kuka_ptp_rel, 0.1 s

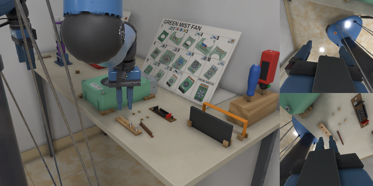R joints -16 -26 110 0 -84 -14, 258 -162 75, 0 1 -100, 51 -86 -1, 21. L joints 4 -26 127 0 -101 -35, 274 229 167, 0 0 -100, -52 -85 0, 94. Torso joints 805. Base. Camera -393 -468 451, 84 33 -42, 36 -93 0

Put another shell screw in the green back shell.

R: PTP_REL {A1 2.38, A2 -0.30, A3 -1.70, A4 0.21, A5 1.81, A6 -1.83}
L: PTP_REL {A1 -0.05, A2 0.03, A3 -0.03, A4 -0.01, A5 -0.02, A6 0.05}
